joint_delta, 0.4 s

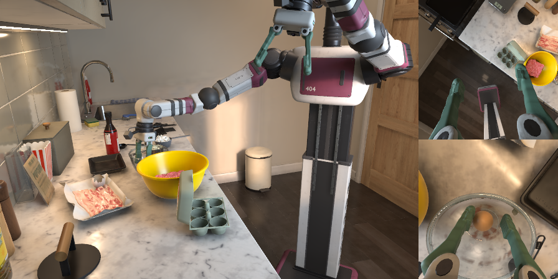R joints 37 50 43 43 -82 -5, 469 -587 47, 17 -5 -98, -32 -95 -1, 52. L joints 105 9 33 -158 110 -149, 586 -17 436, 38 -11 -92, 8 -99 15, 100. Torso joints 857. Camera 1312 206 512, -82 -48 -32, -50 87 -3

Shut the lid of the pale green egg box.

R489532585525433542500 L499500501500501500500
